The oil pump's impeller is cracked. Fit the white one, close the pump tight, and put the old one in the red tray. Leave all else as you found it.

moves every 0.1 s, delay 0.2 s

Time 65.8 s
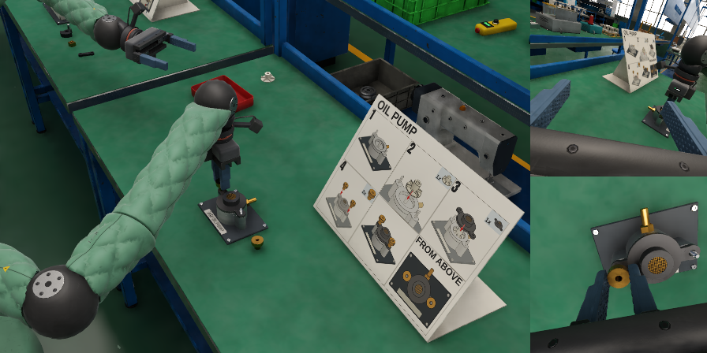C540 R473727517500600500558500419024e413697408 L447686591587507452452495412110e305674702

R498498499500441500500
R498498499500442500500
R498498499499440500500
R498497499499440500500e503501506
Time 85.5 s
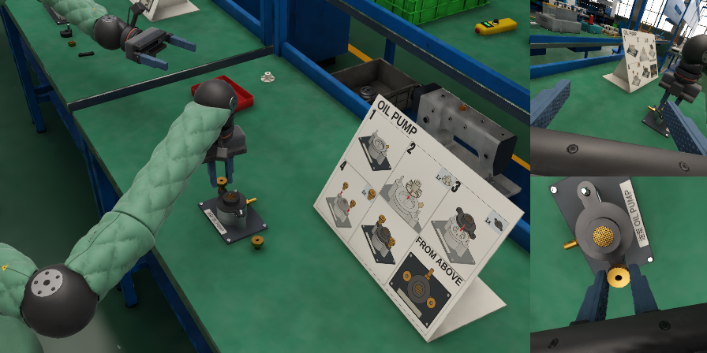C540 R473727516500600500407500462025e413696408 L447686590587507452452495412110e305674702

R498498500500478500500
R498498500500458500500
R498498500500447500500e502501504
R498498500500446500500
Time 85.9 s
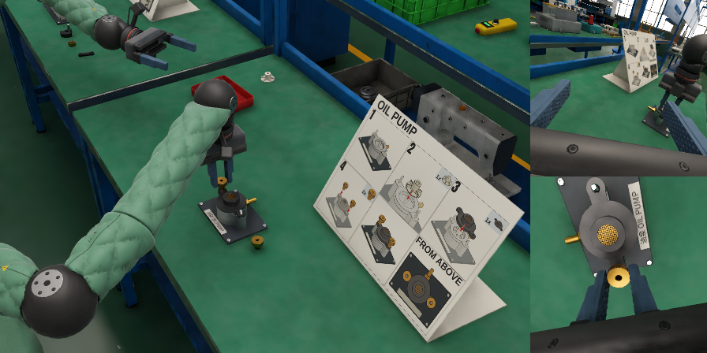C540 R473727516500600500417500445025e413696407 L447687590587507452452495412110e305674702

R498498500500445500500
R498498500500445500500
R498498500500444500500
R498498500500445500500
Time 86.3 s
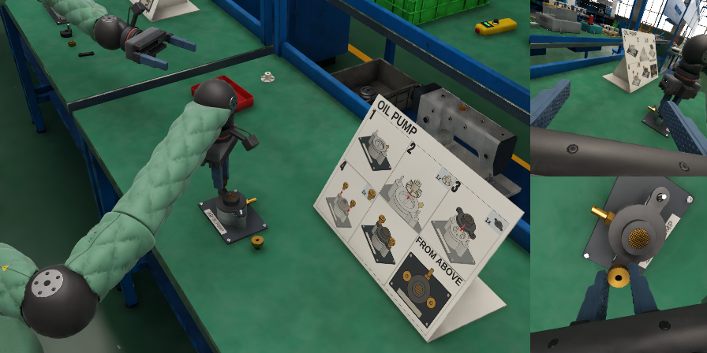C540 R473727517500600500478500402025e413696407 L447686591587507452452495412110e305674702

R498498500500445500500e502501504
R498498500500445500500
R498498500500445500500
R498498500500445500500
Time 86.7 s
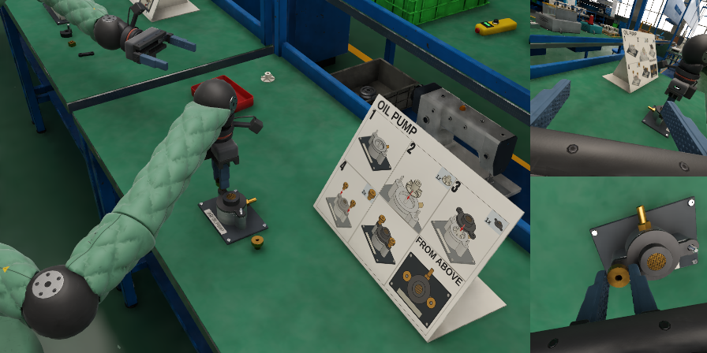C540 R473727517500600500552500415025e413697408 L447686590587507452452495412110e305674702

R498498500500446500500
R498498500500446500500
R498498499500444500500e502501504
R498498499500445500500
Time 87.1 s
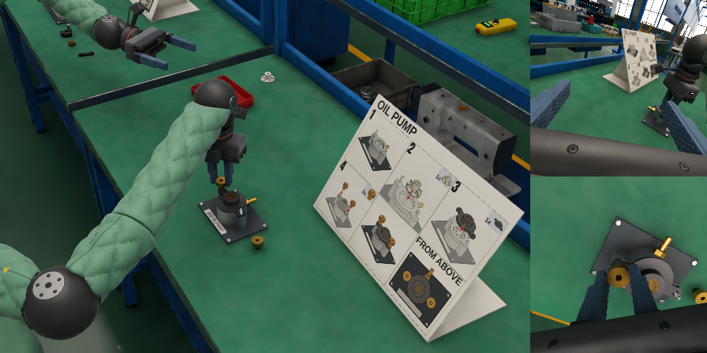C540 R473727517500600500597500476025e413697408 L447686590587507452452495412110e305674702

R498498499499444500500
R498498500499446500500
R498498500500445500500
R498498500500445500500
